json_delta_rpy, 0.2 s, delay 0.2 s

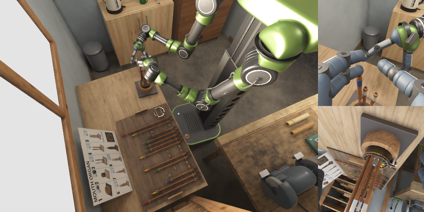R 464 -378 937, 18 66 -73, -90 -18 -39, 126, tips 0 -75 146, 12 74 147, -12 74 147. L 468 -271 1084, 40 -81 -42, -90 -44 0, 18, tips 0 18 146, 12 -17 147, -12 -17 147. Base. Camera 559 502 1911, -12 -43 -90, -96 28 0

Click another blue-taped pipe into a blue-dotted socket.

{"left": {"position": {"x": 18.0, "y": 28.9, "z": -5.4}, "rotation": {"roll": 1.8, "pitch": 0.3, "yaw": 2.5}, "grip": 0.08, "thumb": {"thumb_x": 0.0, "thumb_y": 0.1, "thumb_z": 0.9}, "index": {"index_x": 0.0, "index_y": -0.3, "index_z": 1.4}, "middle": {"middle_x": 0.0, "middle_y": 0.5, "middle_z": 1.3}}}
